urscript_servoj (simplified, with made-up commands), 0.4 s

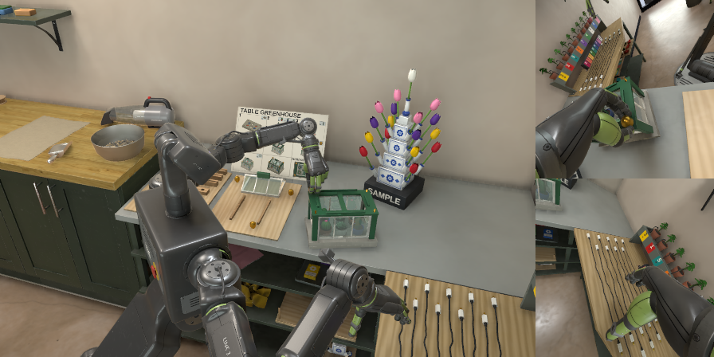R joints 90 105 -62 127 -88 78 -156, 333 -419 254, 0 0 -100, 100 0 0, 96, tips 15 -12 123, 21 106 124, 4 106 125, -13 107 122, -28 104 102. L joints 90 34 -81 47 121 -94 -84, 571 235 168, 0 -1 -100, 17 98 -1, 18, tips 16 -31 124, 24 -62 125, 6 -64 125, -10 -42 59, -21 -41 54. Torso joints 368. Base. Camera -181 -924 1065, 38 76 -53, 89 -45 -1
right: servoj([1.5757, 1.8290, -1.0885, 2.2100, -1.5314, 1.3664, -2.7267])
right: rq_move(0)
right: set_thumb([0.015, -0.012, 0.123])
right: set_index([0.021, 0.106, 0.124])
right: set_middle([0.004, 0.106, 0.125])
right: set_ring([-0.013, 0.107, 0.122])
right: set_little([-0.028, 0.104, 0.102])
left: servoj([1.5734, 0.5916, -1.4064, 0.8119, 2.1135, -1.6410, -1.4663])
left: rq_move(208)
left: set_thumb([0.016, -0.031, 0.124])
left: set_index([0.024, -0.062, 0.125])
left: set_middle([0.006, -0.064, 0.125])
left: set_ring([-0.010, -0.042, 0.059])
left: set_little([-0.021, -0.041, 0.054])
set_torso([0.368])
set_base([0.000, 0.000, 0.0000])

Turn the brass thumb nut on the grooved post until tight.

right: servoj([1.5760, 1.8300, -1.0880, 2.2109, -1.5307, 1.3666, -2.7267])
left: servoj([1.5593, 0.7919, -1.4109, 1.1836, 2.0055, -1.2974, -0.9148])
left: rq_move(190)
left: set_thumb([0.016, -0.027, 0.124])
left: set_index([0.024, -0.066, 0.125])
left: set_middle([0.006, -0.067, 0.125])
left: set_ring([-0.010, -0.041, 0.059])
